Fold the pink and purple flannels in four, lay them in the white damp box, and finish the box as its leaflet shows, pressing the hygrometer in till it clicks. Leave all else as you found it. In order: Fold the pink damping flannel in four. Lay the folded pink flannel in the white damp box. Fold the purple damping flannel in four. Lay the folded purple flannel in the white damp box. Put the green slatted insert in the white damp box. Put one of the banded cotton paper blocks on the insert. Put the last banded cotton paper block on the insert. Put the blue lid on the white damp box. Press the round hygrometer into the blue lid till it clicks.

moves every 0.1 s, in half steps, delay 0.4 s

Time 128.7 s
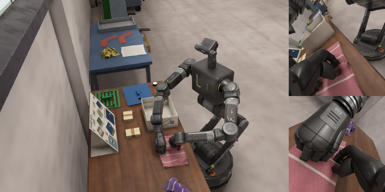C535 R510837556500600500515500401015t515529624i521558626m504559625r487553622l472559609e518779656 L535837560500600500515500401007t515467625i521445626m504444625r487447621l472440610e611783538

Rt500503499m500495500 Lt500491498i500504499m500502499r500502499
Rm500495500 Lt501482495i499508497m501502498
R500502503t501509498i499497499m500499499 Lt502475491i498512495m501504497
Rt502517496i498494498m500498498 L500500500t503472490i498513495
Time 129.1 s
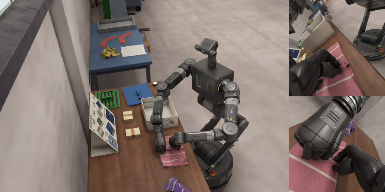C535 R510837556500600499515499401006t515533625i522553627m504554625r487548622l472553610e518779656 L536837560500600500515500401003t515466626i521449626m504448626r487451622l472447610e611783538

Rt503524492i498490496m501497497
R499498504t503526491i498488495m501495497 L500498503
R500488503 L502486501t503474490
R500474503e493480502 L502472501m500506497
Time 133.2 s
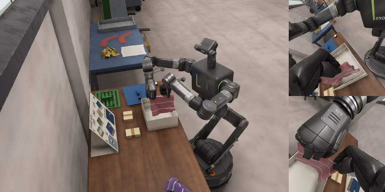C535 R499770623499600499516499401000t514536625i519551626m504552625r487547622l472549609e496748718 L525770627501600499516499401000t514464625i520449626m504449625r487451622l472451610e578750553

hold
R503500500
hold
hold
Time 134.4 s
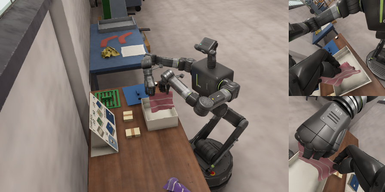C535 R498769630500600500517500401000t514536625i519552626m504552625r487547622l472549609e497748725 L524769634500600499516499401000t514464625i520449626m504449625r487451622l472451610e574747558

hold
hold
hold
hold
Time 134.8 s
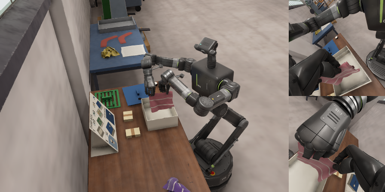C535 R498769630500600500517500401000t514536625i519552626m504552625r487547622l472549609e497748725 L524769634500600499516499401000t514464625i520449626m504449625r487451622l472451610e574747558

hold
hold
hold
hold
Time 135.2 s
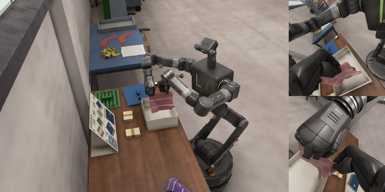C535 R498769630500600500517500401000t514536625i519552626m504552625r487547622l472549609e497748725 L524769634500600499516499401000t514464625i520449626m504449625r487451622l472451610e574747558

hold
hold
hold
hold
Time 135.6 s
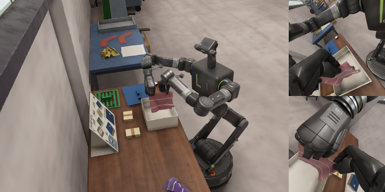C535 R498769630500600500517500401000t514536625i519552626m504552625r487547622l472549609e497748725 L524769634500600499516499401000t514464625i520449626m504449625r487451622l472451610e574747558

hold
hold
hold
hold
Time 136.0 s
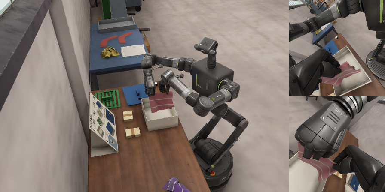C535 R498769630500600500517500401000t514536625i519552626m504552625r487547622l472549609e497748725 L524769634500600499516499401000t514464625i520449626m504449625r487451622l472451610e574747558

hold
R501518496 L504520495
R502542491 L502544491
R500570487 L502570486
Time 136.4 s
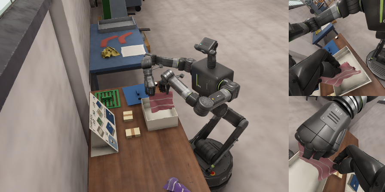C535 R498769630500600500517500401000t514536625i519552626m504552625r487547622l472549609e497748725 L524769634500600499516499401000t514464625i520449626m504449625r487451622l472451610e574747558

R499582486 L502582486502500501500
R500590487e498536506 L503590487
R501588493 L502588494502498501500e513548485
R498578509 L500578506e504538495
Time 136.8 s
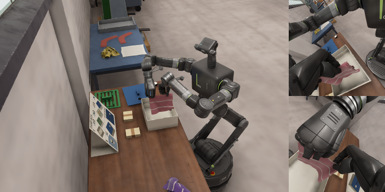C535 R498775629500600500517500401000t514536625i519552626m504552625r487547622l472549609e497750725 L523775633500600499517499401000t514464625i520449626m504449625r487451622l472451610e575750557

R495570525 L498570521e494532508
R494562542 L495562543
R492558556 L495558559
R491554566 L493554567
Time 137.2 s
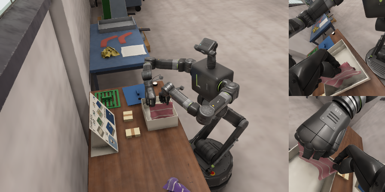C535 R497795627500600500517500401000t514536625i519552626m504552625r487547622l472549609e496759727 L523795632500600500517500402000t514464625i520449626m504449625r487451622l472451610e577763553

R489554572 L492554572
R489556572 L491554573
R489560569 L490558570
R491560563 L491560566e472526549
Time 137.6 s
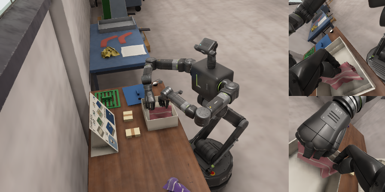C535 R496808638500600500517500401000t514536625i519552626m504552625r487547622l472549609e499765738 L521808642500600500517500401000t514464625i520449626m504449625r487451622l472451610e572769559

R492560556 L494562560e476526548
R494558547 L496558549
R495552537 L498552537
R496540523 L498540524
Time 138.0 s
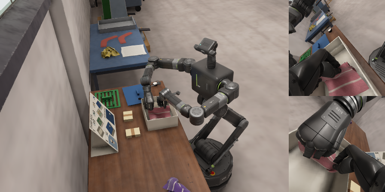C535 R493820652500600500517500401000t514536625i519552626m504552625r487547622l472549609e505769750 L519820656500600500517500401000t514464625i520449626m504449625r487451622l472451610e565775569

R500528513 L498528514
R500516506 L502516507
hold
hold
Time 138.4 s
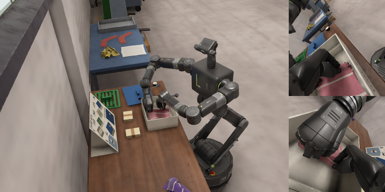C535 R492831660500600500517500401000t514536625i519552626m504552625r487547622l472549609e509771755 L517831664500600500517500401000t514464625i520449626m504449625r487451622l472451610e563780576

hold
R500496500t503520492i501489496m500496498r500502500l500502500 L503498500t503478492i500510496m501503498r500500499l500498500
R502496501t502506497i502502500m500506500r500510501l498509501 L502498501t502492496i501498499m500493499r500490501l499493501
R502496504t501491499i501516500m500517500r500520501l499520501 L502498504t501509499i502484501m500484500r499478501l499481501
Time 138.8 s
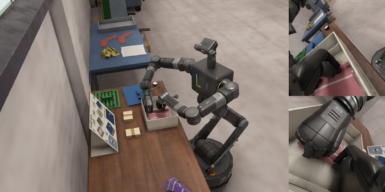C535 R492833661500600500517500401000t514536625i519552626m504552625r487547622l472549609e510772756 L517833665500600500517500401000t514464625i520449626m504449625r487451622l472451610e563781577

R502496504t500485500i500516499m500519500r500522500l499523500 L500496506t501515499i501482499m500481500r500479500l500480500
R502494507t500482501i500519499m500515500l501517499 L501494508t500518500i501481499m500484500r501487499
R502492507t500490500i500510499r500508499 L501490508t500510500i500490499m500492500r501495499l501493499
R502478504i500505500m500502500l501503499 L502478504t500503500i500497500m500498500l501495499
R503458500 L501458498
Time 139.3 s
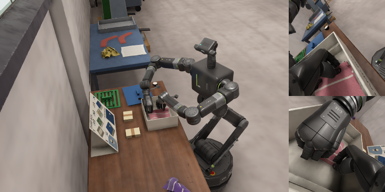C535 R491833661500600500517500401011t515534624i521559626m504562625r487561623l471562611e510772756 L517833666500600500517500402011t515466624i521440626m504438625r486436623l471439611e562781577

R504426493e497472503 L504428493500502500500e494458492
R505400488500502500500 L506402484500500500500e496444486
R507392480500508500500 L504394464500496500500e505442473
R510406472500512500500t500501500 L502406444501490498500e515452460
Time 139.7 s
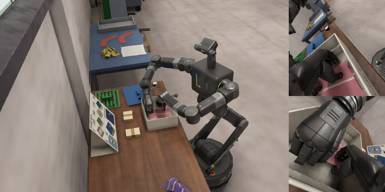C535 R491830662500600500517500401037t515521624i521572625m504573625r487573622l472575609e511771757 L517830667500600500517500402037t515479624i521427625m504427625r487428622l472427609e562779578

R511436462500522500500 L498438412501482498500e533464436
R513462453500530500500 L496464387500474500500e550480422
R516482450500534500500 L494482367500470500500e564492415
R517488449500536500500 L495486363500468500500e569494422
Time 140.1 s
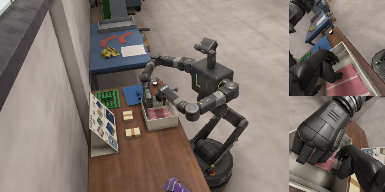C535 R492814660500600500515500401037t515521624i521573625m504572625r487573622l472575609e510765757 L517814664499600500518500402036t515479624i521428625m504428625r487428622l473425609e562771575

R516490450500538500500 L495490363498468499500e573494428
R516488450500538500500 L497488364498468499500e573494438
R517488452500538500500 L497490364498468499500e573496444
R516490450500538500500 L494490361500468500500e570496451
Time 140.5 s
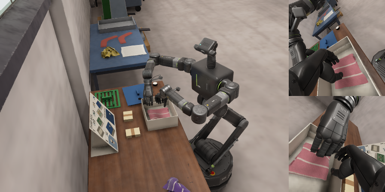C535 R494805651500600500493500400036t515522624i521573625m504572625r487573622l472575609e505762750 L516805639500600501536501407036t515479624i521428625m504428625r487428622l473425609e575766555

R516490450500538500500 L494490361500470500500e566496459
R516488450500538500500 L494490361500468500500e562494466
R516488450500538500500 L495490363499468502500
R516488450500538500500 L495490363499468502500
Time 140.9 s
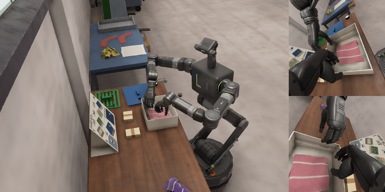C535 R496803642500600500470500405036t515522624i521573625m504572625r487573622l472575609e502761743 L515803614500600500554500416036t515479624i521428625m504428625r487428622l473425609e587765546

R516490450500538500500 L495490363498468499500
R516490450499538502500 L494490361498468499500
R516490450500538500500 L494488364500468500500e523492491
R514490452500538500500 L494488364500468500500e516486493
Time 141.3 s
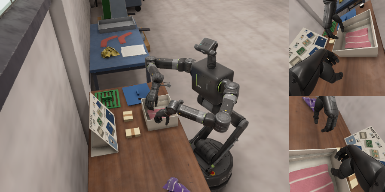C535 R499801632500600500446500416036t515522624i521573625m504572625r487573622l472575609e497759730 L514802586500600501572501430036t515479624i521428625m504428625r487428622l473425609e600764538

R516490453500538500500 L494488367497468500500
R515490455500536500500 L493490371497470500500
R511490462500530500500 L495490388499474502500
R509492471500524500500 L497492417499480502500
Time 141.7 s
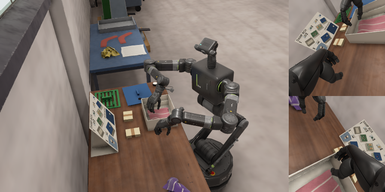C535 R502799620500600500423500436036t515522624i521573625m504572625r487573622l472575609e494757709 L512800554500600501587500451036t515479624i521428625m504428625r487428622l473425609e608763535

R506496487 L498494456497488500500
hold
hold
hold
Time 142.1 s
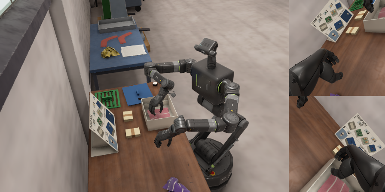C535 R504798612500600500411500454036t515522624i521573625m504572625r487573622l472575609e495756697 L511798531500600501595500467036t515479624i521428625m504428625r487428622l473425609e608762535

L502496501500500500500
L502498501
hold
hold
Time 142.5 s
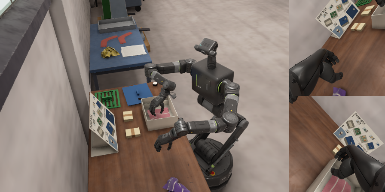C535 R505798610500600500409500459036t515522624i521573625m504572625r487573622l472575609e496755693 L511798525500600500596500472036t515479624i521428625m504428625r487428622l473425609e607762536

hold
hold
L499496504
hold
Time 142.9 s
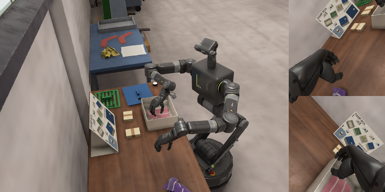C535 R505798610500600500409500459036t515522624i521573625m504572625r487573622l472575609e496755693 L511798525500600500596500472036t515479624i521428625m504428625r487428622l473425609e607762536

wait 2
B501502500
B505509502
R500498500500502500500 B510519504
B515530506
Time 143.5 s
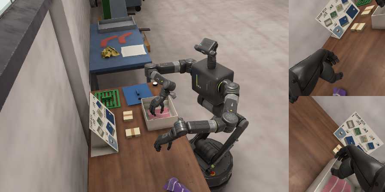C535 R505798610500600500409500459036t515522624i521573625m504572625r487573622l472575609e496755693 L511798525500600500596500472036t515479624i521428625m504428625r487428622l473425609e607762536

R503500490 B519538507
B523546509
B526551510
B528556510
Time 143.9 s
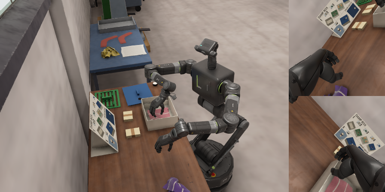C535 R505798604500600500409500459036t515522624i521573625m504572625r487573622l472575609e496755688 L512797520500600500596500473036t515479624i521428625m504428625r487428622l473425609e607762531

B529558511
B529558511
B529558511
B528555511
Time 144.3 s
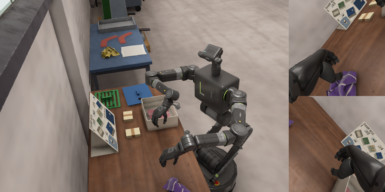C535 R509798577500600500410500456036t515522624i521573625m504572625r487573622l472575609e497755663 L518798493500600500597500476036t515479624i521428625m504428625r487428622l473425609e612762510

B526551510
L500496506 B522545509
B518537507
B514528506
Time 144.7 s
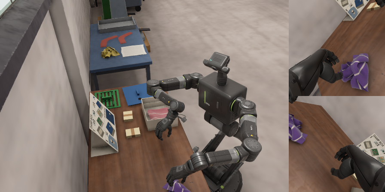C535 R515798541500600500412500453036t515522624i521573625m504572625r487573622l472575609e500755623 L527798457500600500598500480036t515479624i521428625m504428625r487428622l473425609e622762475

B509518503
B504508501
hold
hold
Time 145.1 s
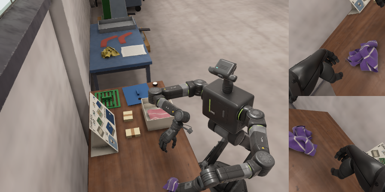C535 R520798520500600501413500451036t515522624i521573625m504572625r487573622l472575609e502755603 L533798436500600501598500482036t515479624i521428625m504428625r487428622l473425609e628762457

hold
hold
hold
hold
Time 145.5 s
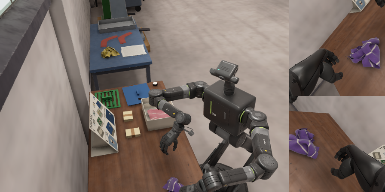C535 R520798519500600500413500451036t515522624i521573625m504572625r487573622l472575609e503755601 L534798435500600500598500482036t515479624i521428625m504428625r487428622l473425609e628762454

hold
hold
L485512511496512502500t500495500i500504500m500504500r500505500l500504500
L472530518492526504500i500505500m500505500r500506500l500505500
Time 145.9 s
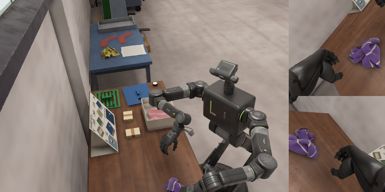C535 R520798518500600500413500451036t515522624i521573625m504572625r487573622l472575609e503755600 L534798434500600500598500482036t515479624i521428625m504428625r487428622l473425609e628762454

L454546527488540508500t500495500i500505500m500505500l500505500
L447554529485546508500i500501500m500501500
L443558533484550510500t500491498i500504499m500502499
L443558533484550510500t500499500i500501500m500501500
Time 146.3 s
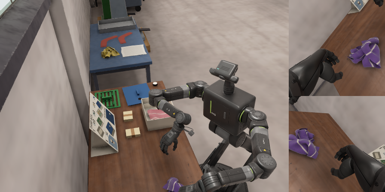C535 R520798518500600500413500451036t515522624i521573625m504572625r487573622l472575609e503755600 L532800435499600499597500477032t515477624i521430625m504430625r487430622l473427609e627762455

L447558531485548508500t500493498i500505499m500503499
L450560528485546508500t500504501i500499500m500500501
L464562522489534507500t500503501
L480562514493520505500
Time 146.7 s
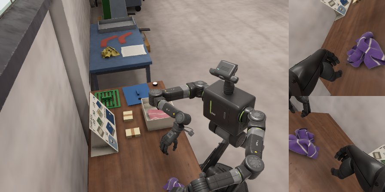C535 R520798518500600500413500451036t515522624i521573625m504572625r487573622l472575609e503755600 L521811441492599490585502447021t515470623i521434625m504433625r487433622l473431609e616768459

R502498501 L496556507496508502500
L505544504
L512530502
L513516503
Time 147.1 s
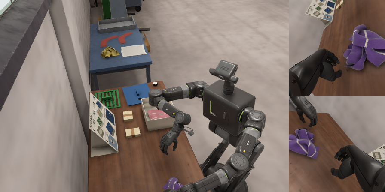C535 R520798518500600500413500451036t515522624i521573625m504572625r487573622l472575609e503755600 L511826445483598486566500425023t515472624i521434625m504433626r487433622l473431609e600775469

L510506503
hold
hold
hold
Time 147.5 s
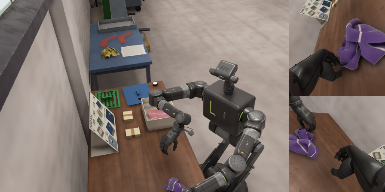C535 R520798518500600500413500451036t515522624i521573625m504572625r487573622l472575609e503755600 L512833445483597485565500424024t515472624i521434625m504433626r487433622l473431609e601779469

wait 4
L506498502t500495500i500503501m500506500r500506500l500505500
L509500502
L510502501t500495500i500504500m500506500r500506500l500505500
Lt500496500i500507500m500506500r500506499l500505500
L503498503t500496500m500506500r500506500l500505500
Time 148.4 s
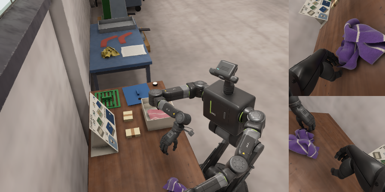C535 R520798518500600500413500451036t515522624i521573625m504572625r487573622l472575609e503755600 L513834446483597485565500424024t515472624i521434625m504433626r487433622l473431609e602779468

Lt500496500i500506500m500506500r500506500l500505500
Lt500496500i500507499m500506499r500505500l500505500
Lt500496500i500507500m500506500r500506500l500505500
Lt500495500i500506500m500506500r500506500l500505500
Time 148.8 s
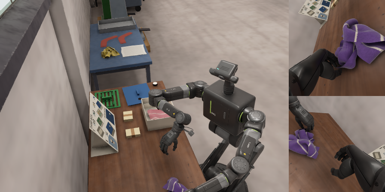C535 R520798518500600500413500451036t515522624i521573625m504572625r487573622l472575609e503755600 L514834445483597485565500424012t515467624i521438626m504441626r487441622l472437609e603780468

Lt500495500i500506499m500505500r500505500l500505500
Lt500494500i500506498l500505500
L502494504t500492499l501504500
L503482505501498498500t500493498i499506498m500502499e501486496
